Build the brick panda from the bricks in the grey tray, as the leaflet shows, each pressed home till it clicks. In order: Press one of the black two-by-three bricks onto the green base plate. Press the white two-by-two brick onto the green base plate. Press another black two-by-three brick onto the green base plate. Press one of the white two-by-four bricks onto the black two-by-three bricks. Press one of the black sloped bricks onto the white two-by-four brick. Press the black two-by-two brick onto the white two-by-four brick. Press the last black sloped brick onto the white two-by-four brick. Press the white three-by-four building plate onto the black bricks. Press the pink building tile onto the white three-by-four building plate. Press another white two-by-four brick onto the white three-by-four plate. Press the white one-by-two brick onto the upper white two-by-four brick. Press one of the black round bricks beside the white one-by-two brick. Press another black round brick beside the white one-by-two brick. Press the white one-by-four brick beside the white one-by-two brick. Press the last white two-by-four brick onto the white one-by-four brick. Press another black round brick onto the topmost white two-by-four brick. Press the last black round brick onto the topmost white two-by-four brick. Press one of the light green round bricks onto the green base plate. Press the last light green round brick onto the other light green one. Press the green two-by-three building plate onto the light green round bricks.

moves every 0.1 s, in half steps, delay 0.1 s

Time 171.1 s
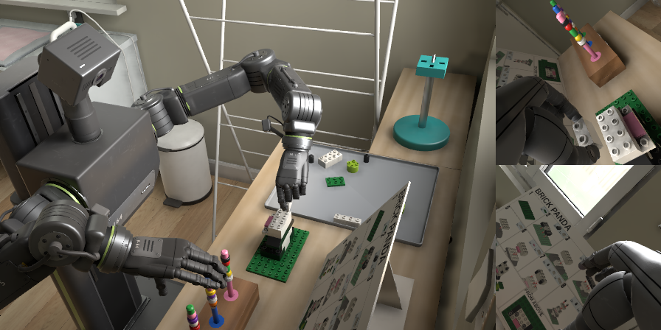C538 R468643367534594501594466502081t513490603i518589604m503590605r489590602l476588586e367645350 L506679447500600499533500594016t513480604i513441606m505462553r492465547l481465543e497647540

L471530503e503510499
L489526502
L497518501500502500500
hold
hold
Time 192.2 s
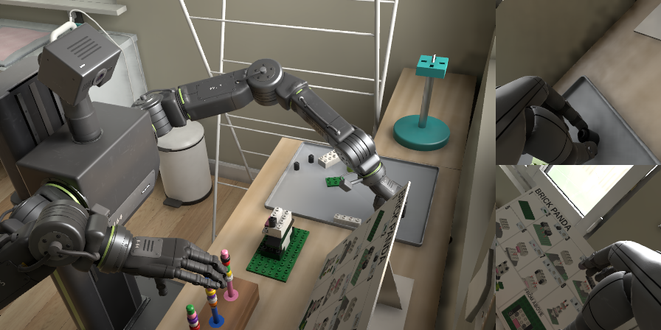C538 R468643367534594501594466502081t513490603i518589604m503590605r489590602l476588586e367645350 L567709457500600500412500548007t513476604i513450606m506464563r492466556l482467550e500648526

L497472501t501491498i502510496m500500497r500500497l501500498
L499456502t500490497i501508497
L499452502t500489497i501509497m500500497l501500498
L499462502m500500497r500500498l501500498
Lr500500498
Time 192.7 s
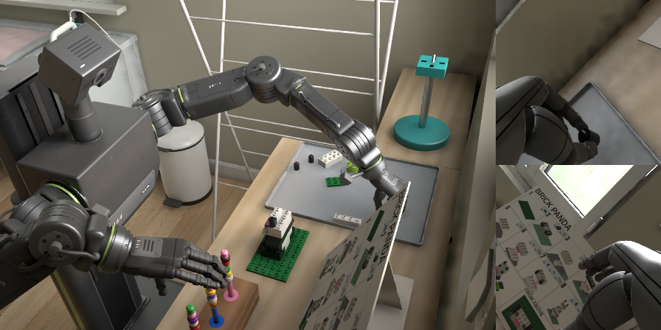C538 R468643367534594501594466502081t513490603i518589604m503590605r489590602l476588586e367645350 L567703457500600500412500548005t513476604i513452606m506464560r492466553l483467548e499646526

Lm500500497r500500498l500500498
hold
Lm500500497r500500498l500500498
L497496501
L496484501
L493468502m500499498r500499498l500499499
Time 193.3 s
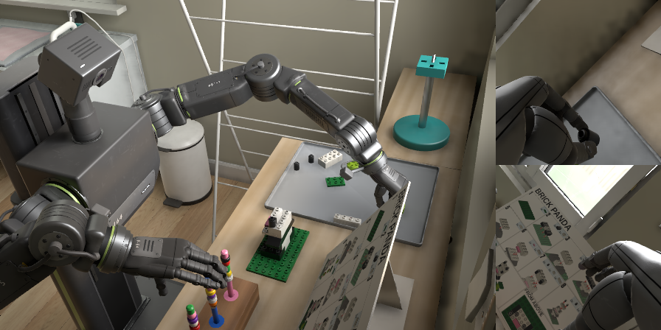C538 R468643367534594501594466502081t513490603i518589604m503590605r489590602l476588586e367645350 L567701457500600500412500548005t512475604i513452606m506463555r492467550l482467545e499645526

L478444501500498500500e488466509
L460424501
L431416497499498497500
L410418498499496497500
L391430496
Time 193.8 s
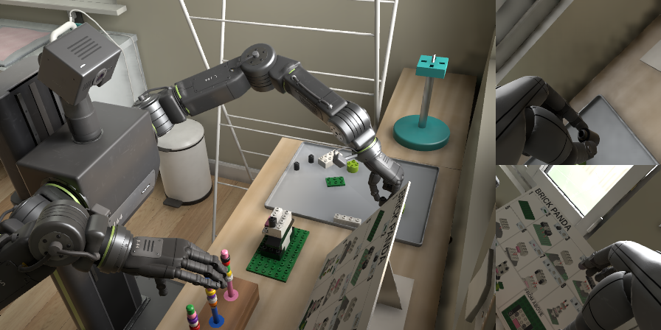C538 R468643367534594501594466502081t513490603i518589604m503590605r489590602l476588586e367645350 L561689457500600500412500547006t512475604i513452606m506462553r492466548l482466544e497638530

L383440495500496500500e468446538
L375454495e468450531
L373462494499498502500e467454527
L369472494500498500500e471460522
L369478494500496500500e473464516
